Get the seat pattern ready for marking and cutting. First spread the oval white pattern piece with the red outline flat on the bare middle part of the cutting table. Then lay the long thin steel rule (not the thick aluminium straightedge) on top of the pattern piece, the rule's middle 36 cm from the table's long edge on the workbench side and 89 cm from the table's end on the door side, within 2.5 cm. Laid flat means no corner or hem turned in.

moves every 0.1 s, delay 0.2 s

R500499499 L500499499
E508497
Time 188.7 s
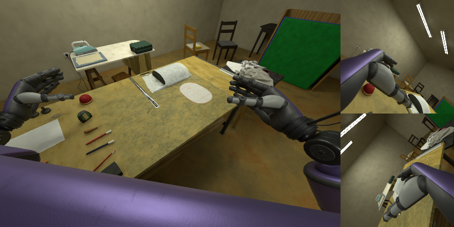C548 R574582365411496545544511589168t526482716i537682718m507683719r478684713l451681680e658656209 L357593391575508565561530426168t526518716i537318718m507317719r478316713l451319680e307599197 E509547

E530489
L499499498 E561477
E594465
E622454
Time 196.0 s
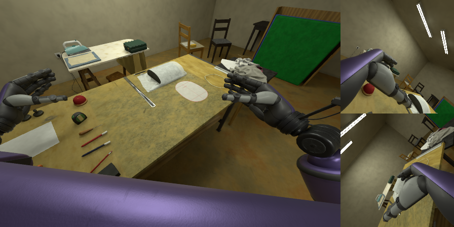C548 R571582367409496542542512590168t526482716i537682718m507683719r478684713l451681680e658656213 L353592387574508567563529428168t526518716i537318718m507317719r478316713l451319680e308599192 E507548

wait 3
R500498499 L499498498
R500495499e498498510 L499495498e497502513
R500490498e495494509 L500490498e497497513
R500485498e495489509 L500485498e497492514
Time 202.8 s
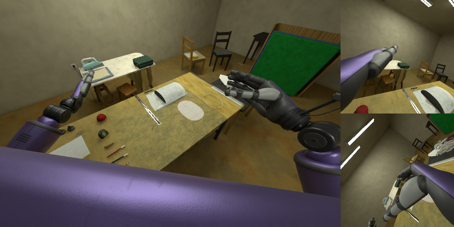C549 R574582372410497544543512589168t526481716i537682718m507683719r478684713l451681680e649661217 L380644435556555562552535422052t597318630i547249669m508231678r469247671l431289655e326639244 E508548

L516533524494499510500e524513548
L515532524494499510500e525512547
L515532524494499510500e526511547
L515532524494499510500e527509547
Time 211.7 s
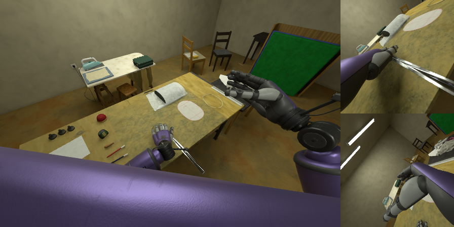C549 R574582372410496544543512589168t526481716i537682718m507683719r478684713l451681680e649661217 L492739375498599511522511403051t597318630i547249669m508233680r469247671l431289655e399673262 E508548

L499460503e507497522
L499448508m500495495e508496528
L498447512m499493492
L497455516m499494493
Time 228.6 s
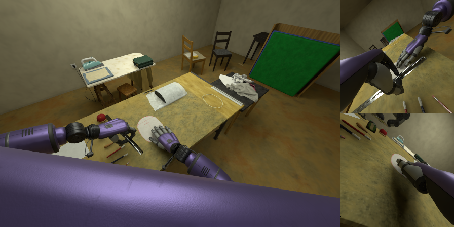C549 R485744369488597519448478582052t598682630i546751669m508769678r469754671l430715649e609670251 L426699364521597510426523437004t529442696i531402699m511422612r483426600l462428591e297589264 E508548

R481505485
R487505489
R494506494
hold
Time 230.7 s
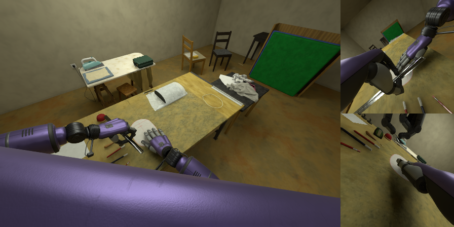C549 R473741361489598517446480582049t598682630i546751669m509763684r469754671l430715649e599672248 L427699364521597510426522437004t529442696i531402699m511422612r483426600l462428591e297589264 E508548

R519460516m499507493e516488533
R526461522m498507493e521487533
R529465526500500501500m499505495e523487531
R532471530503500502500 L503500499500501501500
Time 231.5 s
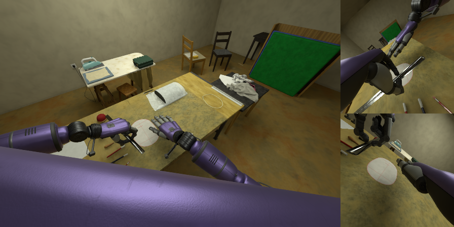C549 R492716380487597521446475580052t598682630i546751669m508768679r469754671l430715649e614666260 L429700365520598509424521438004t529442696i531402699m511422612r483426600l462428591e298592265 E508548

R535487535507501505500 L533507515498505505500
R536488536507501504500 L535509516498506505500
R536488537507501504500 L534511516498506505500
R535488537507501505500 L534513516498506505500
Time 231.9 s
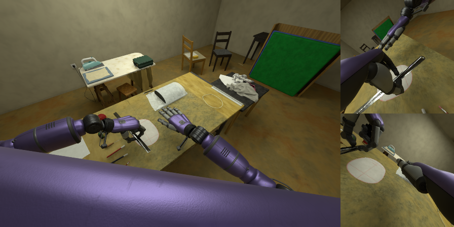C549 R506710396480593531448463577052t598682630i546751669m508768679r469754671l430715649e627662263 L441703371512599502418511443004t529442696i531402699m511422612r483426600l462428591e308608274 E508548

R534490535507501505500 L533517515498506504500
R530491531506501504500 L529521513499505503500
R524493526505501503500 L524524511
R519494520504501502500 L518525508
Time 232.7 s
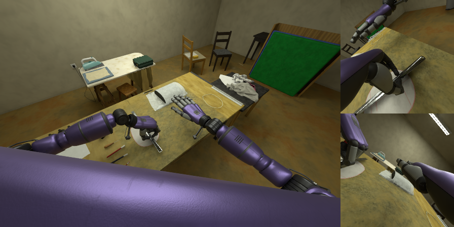C549 R528703421471585544453447571052t598682630i546751669m508768679r469754671l430715649e642652270 L462721381503600494412500453004t529442696i531402699m511422612r483426600l462428591e335631296 E508548

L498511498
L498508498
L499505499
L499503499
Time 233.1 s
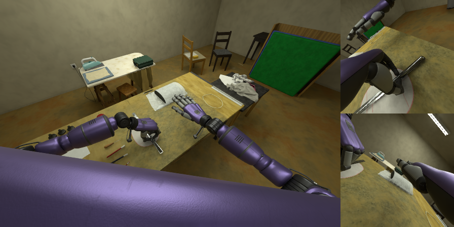C549 R528703422471585544453447571052t598682630i546751669m508768679r469754671l430715649e643652271 L463727382503600496412501453004t529442696i531402699m511422612r483426600l462428591e337634295 E508548

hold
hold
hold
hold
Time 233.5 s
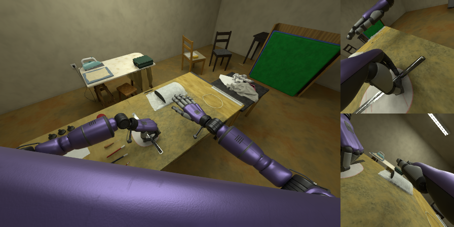C549 R528703422471585544453447571052t598682630i546751669m508768679r469754671l430715649e642652270 L463729382504600496412502453004t529442696i531402699m511422612r483426600l462428591e337635294 E508548

L500500498500500500500t500496499i500503498m500500502r500500501l501500501
Lt500503500i499494499m500499506r500501503l501502506
Lt500509500i498484499m500501507r500503511l501502505
Lt499513502i498484500m500501513r500502507l501503510
L500499499t499512502i498485500
Lt500509502m499500509r500500504l501501506
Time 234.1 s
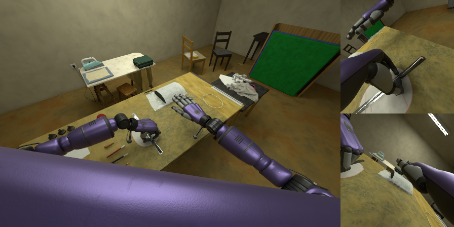C549 R528703422471585544453447571052t598682630i546751669m508768679r469754671l430715649e642652270 L463729381504600496412502453010t529445696i530395698m511422618r483428605l462430596e337635294 E508548

Lt500506501i500497500
Lt500504499m500500502r500500504
L499499498t500502498i500501500r500501503
L500495499t500501498
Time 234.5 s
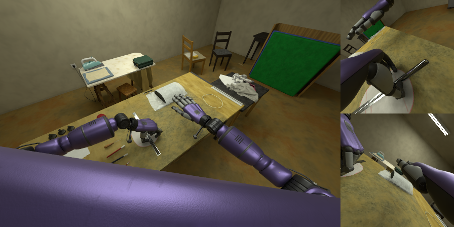C549 R528703422471585544453447571052t598682630i546751669m508768679r469754671l430715649e642652270 L463728382504600496412502453028t529456697i529380698m511424630r483429612l463432604e337635294 E508548

L500487499t500499498
L500479499t500498499
L498471498501500500500
L495464497503500500500t500498500
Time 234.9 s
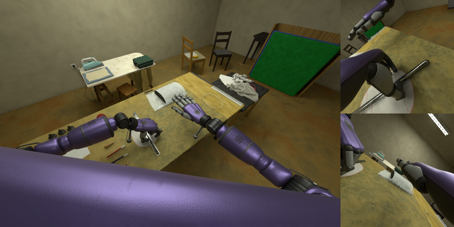C549 R528703422471585544453447571052t598682630i546751669m508768679r469754671l430715649e642652270 L463726381504600496412502453030t529458695i529381698m511424630r483430615l463432604e336634294 E508548

L491459496508500499500t500498500
L486456493513500498500t500497500
L480458489516500498500
L474461489517500498500t500499501
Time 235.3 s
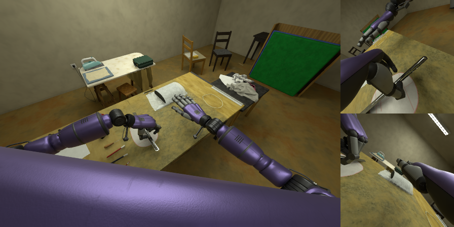C549 R528703422471585544453447571052t598682630i546751669m508768679r469754671l430715649e642652270 L461712381505600503412506452028t529456695i529381698m511424630r483430615l463432604e330629291 E508548

L469468488516500499500
L466475489516499500500t500501501e470467477
R500499498501500500500 L467482489514499500500e474466481
L469488490512500501500e481473483
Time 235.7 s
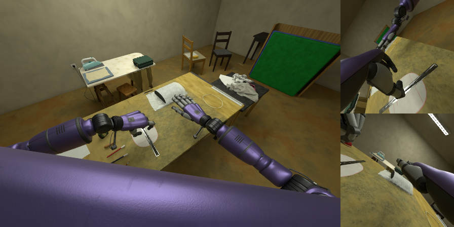C549 R528703422471585544453447571052t598682630i546751669m508768679r469754671l430715649e642652271 L451694379508595529413521455026t529454695i529381698m511424630r483430615l463432604e314618276 E508548

L474493491509500502500e489484488
L480497493506499502500e495494492
L487499496504499502500e500501499
Le503504507
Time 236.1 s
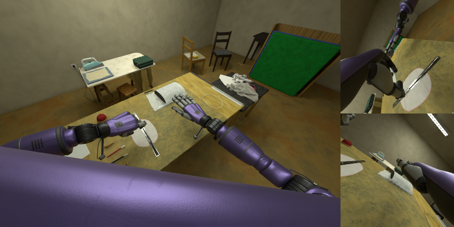C549 R528703422471585545453447570052t598682630i546751669m508768679r469754671l430715649e643652270 L439687376510588547414531460026t529455696i529381698m511424630r483430615l463432604e303603263 E508548

L498501498500499502500
hold
hold
hold
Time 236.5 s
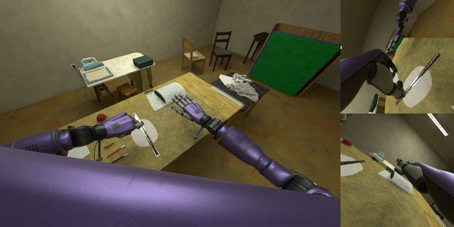C549 R528703422471585545453447570052t598682630i546751669m508768679r469754671l430715649e642652270 L435686376508586550414531460026t529455696i529381698m511424630r483430615l463432604e302602259 E508548

hold
hold
L498499497
hold
hold
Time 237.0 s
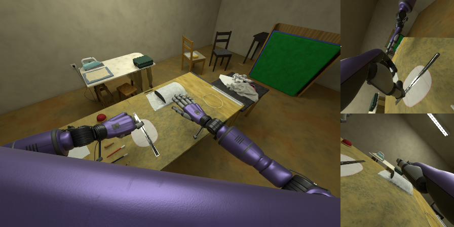C549 R528703422471585545453447570052t598682630i546751669m508768679r469754671l430715649e642652270 L435686376507587549414530460026t529455696i529381698m511424630r483430615l463432604e302602260 E508548

hold
L500500498
hold
hold
hold
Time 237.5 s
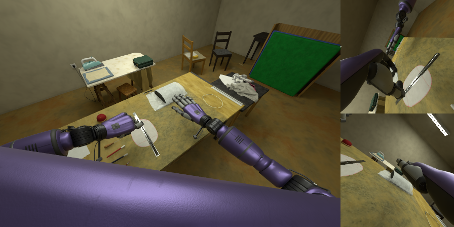C549 R528703422471585545453447570052t598682630i546751669m508768679r469754671l430715649e642652270 L435686376507587549414530460026t529455696i529381698m511424630r483430615l463432604e301602260 E508548

hold
hold
hold
hold
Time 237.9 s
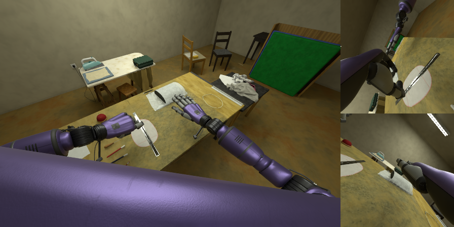C549 R528703422471585545453447570052t598682630i546751669m508768679r469754671l430715649e642652270 L435686376507587549414530460026t529455696i529381698m511424630r483430615l463432604e302602260 E508548

hold
hold
hold
hold
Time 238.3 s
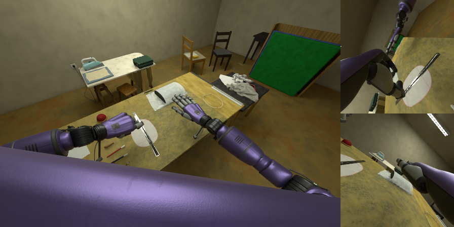C549 R528703422471585545453447570052t598682630i546751669m508768679r469754671l430715649e642652270 L435686376507587549414530460026t529455696i529381698m511424630r483430615l463432604e302602260 E508548

done
